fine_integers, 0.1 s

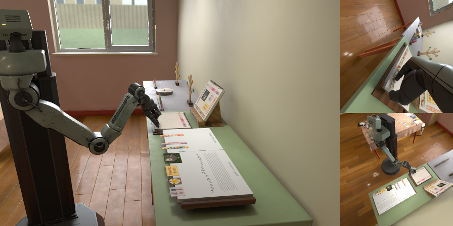R 14 638 5, 33 43 -84, -91 38 -16, 20, tips 19 31 148, 19 87 150, 8 52 89, -14 48 80. Base. Camera 1277 164 559, -86 38 -34, 40 92 1
1393,63756,549,-14877,21204,2278,1961,1926,3080,14835,1934,8656,15009,837,5245,8901,-1360,4846,7972,0,0,0

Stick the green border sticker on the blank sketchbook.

2825,63473,130,-14888,21201,2042,1651,1920,3059,14828,2034,8056,15009,830,5246,8862,-1359,4846,7984,-1,0,1
